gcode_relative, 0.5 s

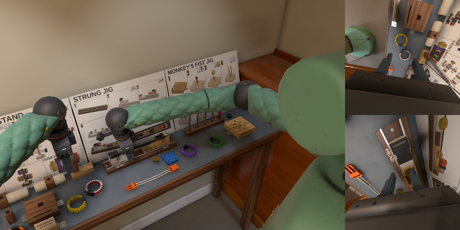R 807 -38 53, 8 -16 -98, 94 -32 13, 38. L 761 214 203, 0 0 -100, 98 -18 0, 54. Camera 25 376 871, 62 -52 -58, -65 -76 -2

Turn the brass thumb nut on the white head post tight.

T1 G91 G1 X-12.8 Y-15.9 Z-0.5 A0.0 B0.0 C0.1 S38.4
T2 G91 G1 X0.1 Y1.0 Z-0.1 A0.0 B0.0 C0.1 S54.3
